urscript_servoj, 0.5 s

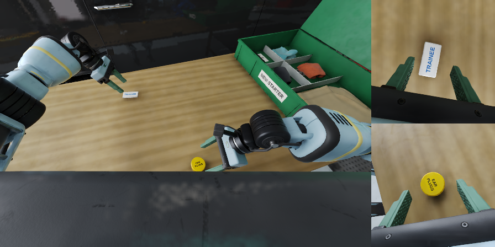R joints 84 52 -83 137 -104 57 -16, 303 -72 79, -7 58 -81, 99 12 0, 78. L joints 99 30 -73 36 -78 83 -85, 659 308 76, 2 -45 -89, -100 -7 1, 63. Torso joints 441. Base. Head 0 58. Camera 163 0 519, 53 0 -85, 0 -100 0
servoj([1.4686, 0.9043, -1.4511, 2.3880, -1.8179, 0.9957, -0.2796]) # right
rq_move(73) # right
servoj([1.7233, 0.5318, -1.2818, 0.6268, -1.3548, 1.4493, -1.4762]) # left
rq_move(110) # left
set_torso([0.441])
set_base([0.000, 0.000, 0.0000])
set_head([0.0020, 1.0099])

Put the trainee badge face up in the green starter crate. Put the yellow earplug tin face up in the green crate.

servoj([1.3877, 0.8339, -1.4977, 2.3377, -1.9523, 0.9683, -0.2513]) # right
rq_move(80) # right
servoj([1.6701, 0.4592, -1.2835, 0.5422, -1.3600, 1.3855, -1.5147]) # left
rq_move(117) # left
